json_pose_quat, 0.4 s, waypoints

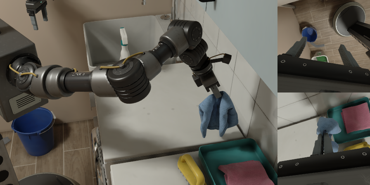R 540 -666 257, 40 -26 -88, -57 -82 -1, 4. L 360 258 272, 0 0 -100, -84 -55 0, 88. Base. Camera -286 -1206 995, 52 60 -61, 74 -67 -3
{"right": {"position": [0.540, -0.666, 0.257], "rotation": [0.069, 0.925, -0.289, 0.236], "gripper": 0.004}, "left": {"position": [0.360, 0.258, 0.272], "rotation": [0.001, 0.880, -0.475, -0.001], "gripper": 0.088}, "base": [0.000, 0.000, 0.000]}

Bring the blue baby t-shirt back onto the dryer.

{"right": {"position": [0.548, -0.608, 0.252], "rotation": [0.117, 0.825, -0.493, 0.249], "gripper": 0.001}}
